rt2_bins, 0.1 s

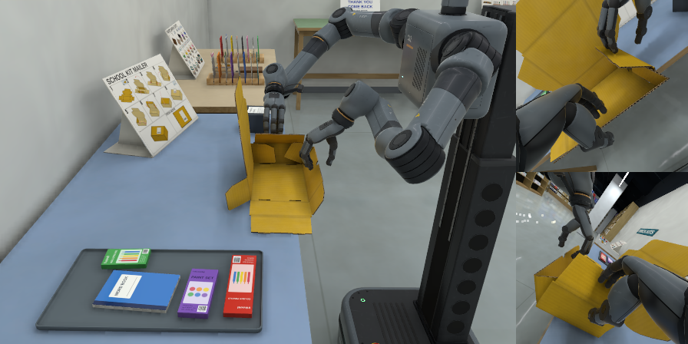R 497 -106 964, 3 38 -93, 7 92 38, 52, tips 17 13 123, 27 81 125, 6 81 125, -16 81 121. L 378 48 933, -5 -1 -100, -100 3 5, 37, tips 17 -20 124, 26 -74 125, 6 -74 125, -15 -75 121. Base. Camera 547 1212 1470, 1 -90 -44, -100 -1 0

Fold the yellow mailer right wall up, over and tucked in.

0 128 128 128 128 128 128 118 128 128 128 128 128 127 128 128 128 128 128 128 131 128 122 128 120 128 150 128 128 128 128 128 128 128 128 128 128 128 128 128 128 128
